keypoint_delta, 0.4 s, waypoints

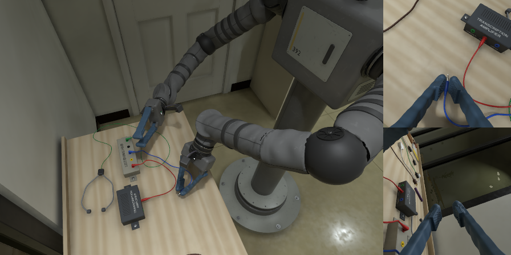R -167 644 469, -25 -11 -96, -12 -98 14, 22. L -28 751 344, -35 85 -39, -71 2 70, 5. Camera 784, 0 78 63, 100 0 0

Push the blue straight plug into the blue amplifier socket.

R500500500 L487493485490508547481508530
